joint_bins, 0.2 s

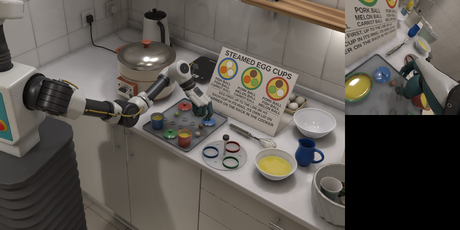R joints 47 17 54 -26 -98 81, 545 -494 74, -1 0 -100, -13 -99 0, 33, tips 15 23 124, 24 71 126, 6 71 126, -10 40 66, -21 39 59. Torso joints 407. Base. Camera -952 -1046 1236, 73 34 -59, 42 -91 0

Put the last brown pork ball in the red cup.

128 128 128 128 128 128 88 128 128 128 128 128 128 128 128 128 128 128 128 128 128 128 128 128 128 128
